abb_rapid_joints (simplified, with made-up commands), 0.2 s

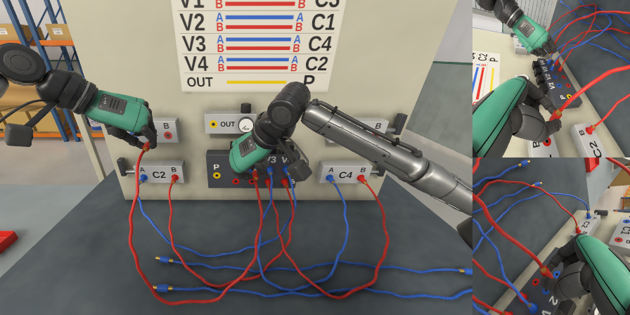R joints 87 31 -64 99 68 -81 -43, 556 -45 234, 57 -29 -76, 1 94 -35, 2, tips 15 35 124, 16 59 125, 7 45 62, -10 43 56, -22 42 51. L joints 84 59 -50 100 99 -72 -62, 555 207 314, 58 1 -81, -2 100 1, 2, tips 15 -35 124, 16 -59 126, 7 -45 63, -10 -43 55, -22 -42 50. Torso joints 267. Base. Head 0 22. Camera 139 0 500, 89 0 -47, 0 -100 0
T_ROB_R: MoveAbsJ [86.6,31.0,-64.2,99.3,68.3,-81.3,-43.2], v10, fine, tool0;
T_ROB_R: g_MoveTo 1.6;
T_ROB_R: Set_thumb [14.9,35.4,124.3];
T_ROB_R: Set_index [16.1,59.0,125.3];
T_ROB_R: Set_middle [6.8,44.9,62.1];
T_ROB_R: Set_ring [-10.0,43.3,56.0];
T_ROB_R: Set_little [-22.3,41.9,50.9];
T_ROB_L: MoveAbsJ [83.5,59.1,-50.0,99.5,98.9,-71.9,-62.4], v10, fine, tool0;
T_ROB_L: g_MoveTo 1.7;
T_ROB_L: Set_thumb [15.1,-35.3,124.5];
T_ROB_L: Set_index [15.6,-59.1,125.5];
T_ROB_L: Set_middle [7.0,-44.9,62.7];
T_ROB_L: Set_ring [-10.2,-43.3,55.2];
T_ROB_L: Set_little [-21.9,-42.3,50.4];
Set_torso [267.4];
Set_base [0.0,0.0,0.0];
Set_head [0.1,22.0];

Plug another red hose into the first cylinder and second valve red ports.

T_ROB_R: MoveAbsJ [83.6,29.4,-66.2,94.1,65.1,-76.3,-46.5], v300, fine, tool0;
T_ROB_R: g_MoveTo 0.0;
T_ROB_R: Set_thumb [17.9,61.4,113.3];
T_ROB_R: Set_index [20.1,34.0,113.3];
T_ROB_R: Set_middle [6.7,45.0,62.1];
T_ROB_R: Set_ring [-10.4,42.9,55.5];
T_ROB_R: Set_little [-22.2,41.9,50.9];
T_ROB_L: MoveAbsJ [84.2,54.2,-51.0,92.5,97.0,-72.0,-65.7], v150, fine, tool0;
T_ROB_L: g_MoveTo 0.0;
T_ROB_L: Set_thumb [16.1,-57.3,115.5];
T_ROB_L: Set_index [19.6,-37.1,116.5];
T_ROB_L: Set_middle [6.9,-44.9,62.8];
T_ROB_L: Set_ring [-10.2,-43.3,56.2];
T_ROB_L: Set_little [-21.2,-41.5,51.3];
Set_base [0.0,0.1,0.0];
